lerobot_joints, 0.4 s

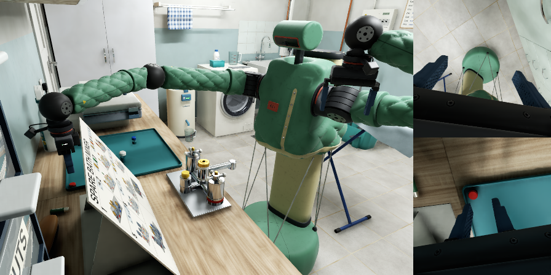R joints 99 24 -102 53 -79 89 -141, 1041 -230 932, -1 0 -100, -21 -98 0, 34. L joints 131 78 -90 136 -54 110 -85, 417 363 1156, -1 0 -100, 50 -86 0, 110. Torso joints 528. Base. Camera 1226 624 1384, -63 -66 -41, -73 68 2
{"right_j1.pos": 99.2, "right_j2.pos": 24.2, "right_j3.pos": -101.6, "right_j4.pos": 52.7, "right_j5.pos": -78.5, "right_j6.pos": 88.8, "right_j7.pos": -140.5, "right_grip.pos": 31, "left_j1.pos": 130.8, "left_j2.pos": 77.9, "left_j3.pos": -89.7, "left_j4.pos": 136.1, "left_j5.pos": -53.7, "left_j6.pos": 110.3, "left_j7.pos": -84.9, "left_grip.pos": 100, "t1.pos": 527.9, "forward.pos": 0.0, "left.pos": 0.0, "turn_left.pos": 0.0}

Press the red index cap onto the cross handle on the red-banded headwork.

{"right_j1.pos": 97.6, "right_j2.pos": 22.4, "right_j3.pos": -101.7, "right_j4.pos": 50.9, "right_j5.pos": -79.2, "right_j6.pos": 87.2, "right_j7.pos": -140.5, "right_grip.pos": 31, "left_j1.pos": 130.8, "left_j2.pos": 77.9, "left_j3.pos": -89.7, "left_j4.pos": 136.1, "left_j5.pos": -53.6, "left_j6.pos": 110.3, "left_j7.pos": -84.8, "left_grip.pos": 100, "t1.pos": 528.0, "forward.pos": 0.0, "left.pos": 0.0, "turn_left.pos": 0.1}
